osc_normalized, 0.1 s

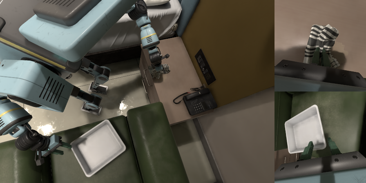R 111 -455 154, 53 -11 -84, -64 -71 -30, 48. L 546 249 19, 31 16 -94, 46 -89 0, 7. Camera 434 -341 1049, -2 33 -94, 97 23 6

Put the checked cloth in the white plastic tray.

[0.000, 0.000, 0.000, 0.000, 0.000, 0.000, 0.12, -0.012, -0.073, -0.001, 0.000, 0.000, 0.000, 0.91]
